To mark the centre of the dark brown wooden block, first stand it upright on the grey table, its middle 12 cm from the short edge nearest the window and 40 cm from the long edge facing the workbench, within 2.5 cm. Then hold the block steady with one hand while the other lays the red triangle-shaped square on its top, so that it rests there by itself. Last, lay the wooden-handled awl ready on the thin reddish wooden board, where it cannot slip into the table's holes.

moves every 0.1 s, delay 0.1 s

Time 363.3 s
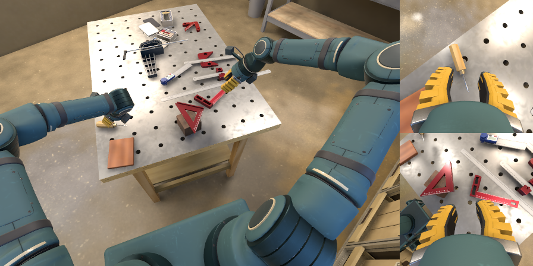C558 R526637396445582514527501596036e593563323 L407663376448582525540497592046e395586297

L480500501498481500500
L479500502498481500500
L481504502499482500500
L483508501499483500500
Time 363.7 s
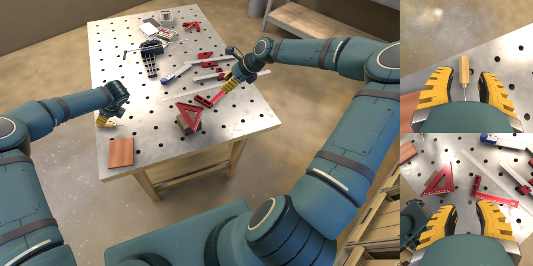C558 R526637396445582514527501596036e593563323 L398665376443582508513499599046e398589300

L489513501499489500500
L495516501500495500500
L499512500
hold
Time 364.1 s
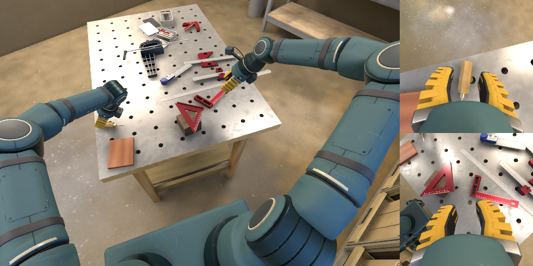C558 R526637396445582514527501596036e593563323 L396670377443582503505500600046e400594302

hold
L501506500
Re500501500 L501513500500499500500e502512502
L501517500
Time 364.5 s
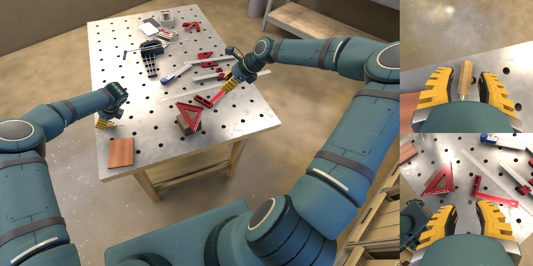C558 R526636396445582514527501596036e593563323 L396673377443582503505500600046e400596302

L501516500
L500513500
L500511500
L500506501
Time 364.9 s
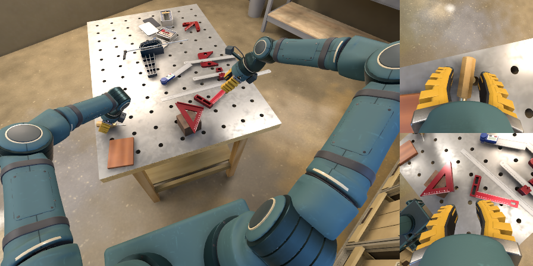C558 R526636396445582514527501596036e593563323 L396678377443582503505500600046e401600303

hold
hold
L500500499500500500460
L500500500500500500460
L500500500500500500460
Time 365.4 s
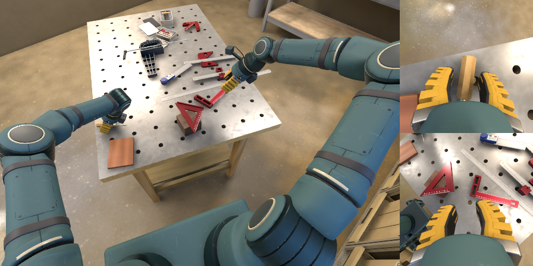C558 R526636396445582514527501596036e593563323 L396678377443582503505500600046e401601303

hold
L500500500500500500468
hold
L499501500
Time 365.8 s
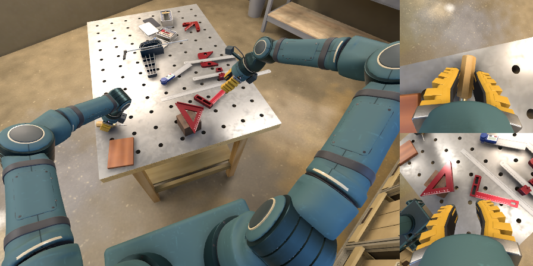C558 R526636396445582514527501596036e592563323 L396678377443582503505500600022e401601303

L499495500
L500487500
L500478500
L500474500
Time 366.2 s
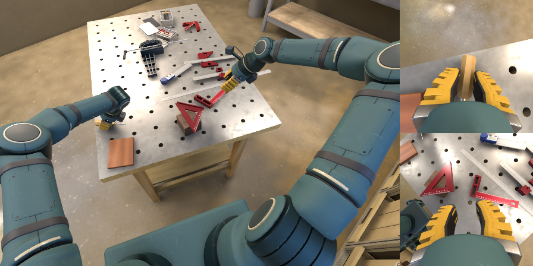C558 R526636396445582514527501596036e593563323 L396671377443582503505500600022e400597302

L500478500
L500484500
L500492500
hold
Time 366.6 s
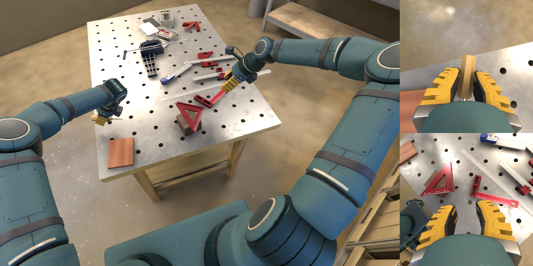C558 R526636396445582514527501596036e593563323 L396666377443582503505500600022e399592302

hold
L502500498500503500500
L504500496500507500500
L506500492500512500500
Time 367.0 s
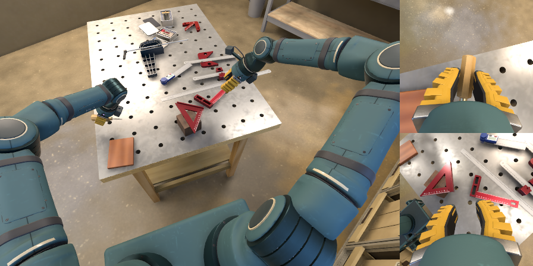C558 R526636396445582514527501596036e593563323 L397666376443582506509500600022e398591301

L508500489500516500500
L509500488500518500500
L509500488500519500500e485491486
L509500488500519500500e485492485
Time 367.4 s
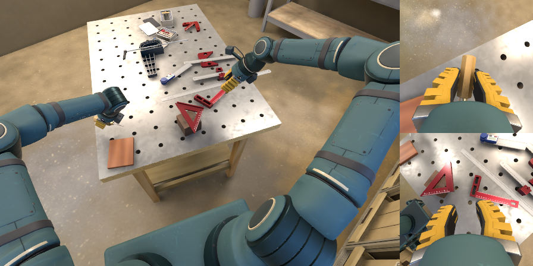C558 R526636396445582514527501596036e593563323 L401666371446582520535500594022e392587295

L509499488500520500500
L510499488500520500500
L510499488500519500500
L509500488500519500500
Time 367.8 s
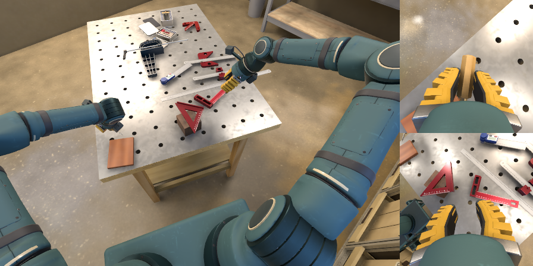C558 R526636396445582514527501596036e593563323 L405665366454582535560500580022e387582289

L509500488500519500500
L509500488500519499500
L510500488500519499500
L510499488500520500500
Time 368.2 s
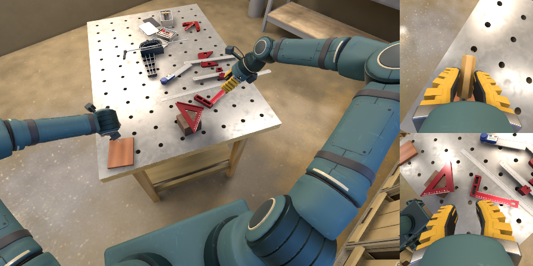C558 R526636396445582514527501596036e593563323 L409665361466582546580500560022e383578283

L510499488500520500500
L510500487499519500500e491496486
L510500487500519500500e491494485
L509500488500519500500e493494487
